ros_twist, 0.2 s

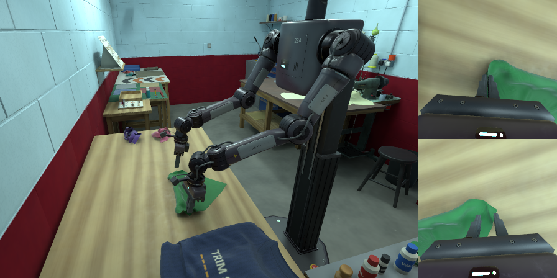R 606 -154 858, 19 1 -98, -21 -98 -5, 28. L 608 154 829, 20 1 -98, 17 -98 3, 2. Base. Camera 730 857 1463, -25 -87 -42, -96 28 0

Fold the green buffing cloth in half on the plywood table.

right_twist: {linear: {x: -0.028, y: -0.013, z: 0.093}, angular: {x: 0.03, y: 0.03, z: -0.23}}
right_gripper: {position: 0.028}
left_twist: {linear: {x: 0.000, y: 0.000, z: 0.000}, angular: {x: 0.00, y: 0.00, z: 0.00}}
left_gripper: {position: 0.000}
cmd_vel: {linear: {x: 0.000, y: 0.000}, angular: {z: 0.00}}
